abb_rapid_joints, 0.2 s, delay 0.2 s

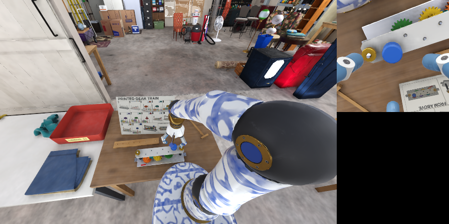R joints -25 -4 -10 137 -1 46 -24, 328 73 208, 1 1 -100, 77 64 2, 80, tips 0 -48 147, 41 24 146, -41 24 147. Torso joints 595. Base. Camera 19 142 778, 68 -8 -73, -11 -99 0
MoveAbsJ [-25.4,-4.1,-10.2,137.0,-0.6,46.3,-24.4], vmax, fine, tool0;
g_MoveTo 79.6;
Set_thumb [0.0,-48.0,146.9];
Set_index [40.9,24.3,146.4];
Set_middle [-41.4,24.1,146.9];
Set_torso [594.6];
Set_base [0.0,0.0,0.0];

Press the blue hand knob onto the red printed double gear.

MoveAbsJ [-25.3,-7.9,-9.6,133.3,-1.3,54.0,-23.5], vmax, fine, tool0;
g_MoveTo 80.1;
Set_thumb [0.0,-48.6,146.7];
Set_index [41.1,24.3,146.5];
Set_middle [-41.3,24.2,147.0];
Set_base [0.0,0.1,0.0];
